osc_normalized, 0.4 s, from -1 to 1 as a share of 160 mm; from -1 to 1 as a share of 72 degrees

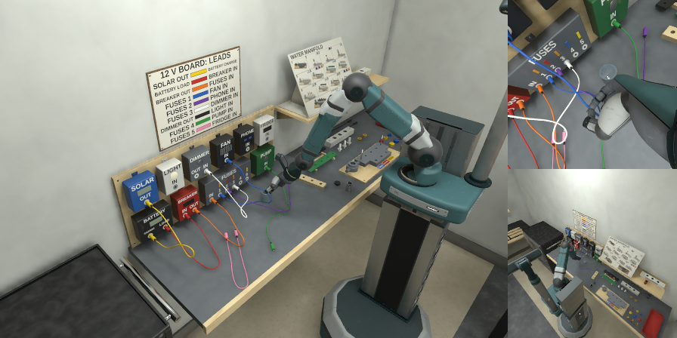R 358 -491 975, 80 -27 -54, -60 -49 -63, 0, tips 18 37 106, 19 51 108, 7 45 63. Base. Camera 1275 307 1951, -60 -56 -57, -68 73 0

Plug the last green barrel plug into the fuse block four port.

[0.242, 0.049, 0.047, 0.091, -0.079, -0.111, 1.00, 0.000, 0.000, 0.000, 0.000, 0.000, 0.000, 0.000, 0.000, 0.000, 0.000, 0.000, 0.000]
